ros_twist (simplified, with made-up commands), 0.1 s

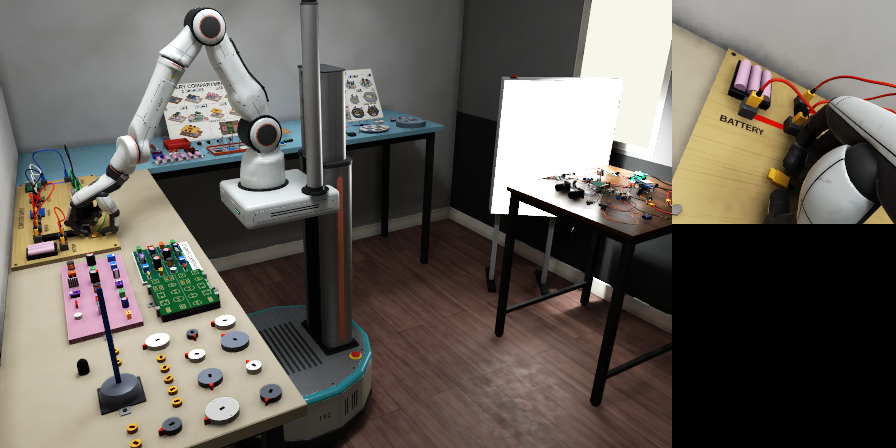R 598 0 860, 3 -1 -100, 95 -31 4, 15, tips 25 41 155, 25 93 156, 9 62 105, -14 57 93, -30 56 85. Base. Camera 620 1661 1516, -41 -82 -39, -89 45 -2

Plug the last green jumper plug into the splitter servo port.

twist: {linear: {x: 0.000, y: 0.000, z: 0.000}, angular: {x: 0.00, y: 0.00, z: 0.00}}
gripper: {position: 0.011}
thumb: {thumb_x: 0.000, thumb_y: 0.020, thumb_z: 0.000}
index: {index_x: 0.001, index_y: -0.028, index_z: -0.009}
middle: {middle_x: 0.001, middle_y: -0.003, middle_z: -0.037}
ring: {ring_x: 0.001, ring_y: -0.001, ring_z: -0.023}
little: {little_x: -0.003, little_y: -0.004, little_z: -0.030}
cmd_vel: {linear: {x: 0.000, y: 0.000}, angular: {z: 0.00}}
